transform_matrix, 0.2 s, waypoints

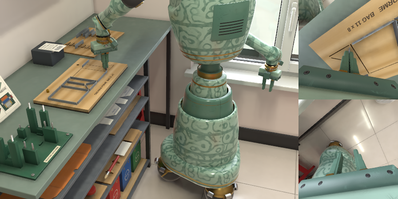R 3 -377 549, 1 1 -100, -87 -50 -1, 30. L 65 519 841, 2 0 -100, -8 100 0, 1. Base. Camera -1539 921 1652, 80 -31 -52, -37 -93 -2
right matrix: 0.500 -0.866 0.008 0.003 -0.866 -0.500 0.013 -0.377 -0.007 -0.013 -1.000 0.549; gripper: 0.030
left matrix: -0.996 -0.084 0.024 0.065 -0.084 0.996 0.005 0.519 -0.024 0.003 -1.000 0.841; gripper: 0.001
base: 0.000 0.000 0.000

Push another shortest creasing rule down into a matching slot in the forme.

left matrix: -0.996 -0.084 0.004 0.064 -0.084 0.996 0.003 0.520 -0.005 0.003 -1.000 0.835; gripper: 0.000
